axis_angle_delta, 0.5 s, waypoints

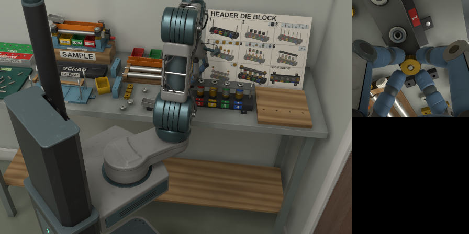R 480 172 120, 0 0 -100, -91 41 0, 27, tips 0 -23 156, 24 0 157, 0 23 157, -23 0 156. Base. Camera -379 -703 963, 51 56 -65, 76 -65 3

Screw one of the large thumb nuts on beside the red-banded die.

position: -0.1 0.0 0.0; rotation: 0.00 0.00 1.00 28.8; gripper: 3.0; thumb: 0.0 -0.2 0.1; index: 0.1 0.0 0.1; middle: 0.0 0.1 0.1; ring: 0.3 0.0 0.1
base: 0.0 0.0 0.0
